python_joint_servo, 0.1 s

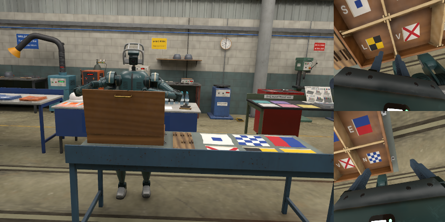R joints 44 61 -38 123 78 -110 50, 367 -289 230, -1 0 -100, 0 -100 0, 110. L joints 64 43 -74 128 73 -100 51, 333 135 185, 0 0 -100, -51 -86 0, 34. Torso joints 483. Base. Camera 2500 329 663, -98 0 -20, 0 100 3
right.servo_j([0.770, 1.072, -0.661, 2.154, 1.366, -1.912, 0.879])
right.gripper.move(0.110)
left.servo_j([1.112, 0.749, -1.284, 2.238, 1.282, -1.739, 0.885])
left.gripper.move(0.034)
torso.move(0.483)
base.move(0.000, 0.000, 0.000)

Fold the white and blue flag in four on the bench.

right.servo_j([0.771, 1.070, -0.661, 2.154, 1.366, -1.914, 0.881])
left.servo_j([1.111, 0.751, -1.284, 2.239, 1.282, -1.737, 0.884])
base.move(0.000, 0.007, 0.000)
